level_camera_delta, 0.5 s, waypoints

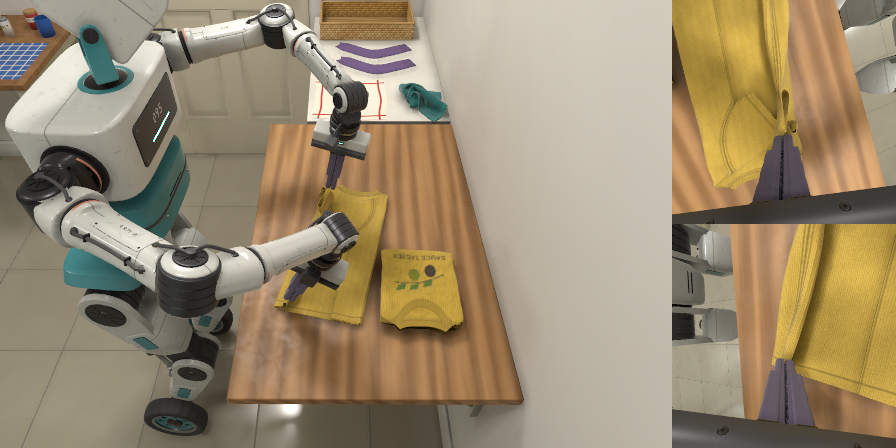R -103 905 621, -41 91 10, 88 42 -20, 1. L -13 834 911, -17 99 4, -96 -17 22, 1. Base. Camera 956, 0 74 68, 100 0 0

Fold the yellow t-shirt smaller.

R512508496502500510499 L535525490501500504499
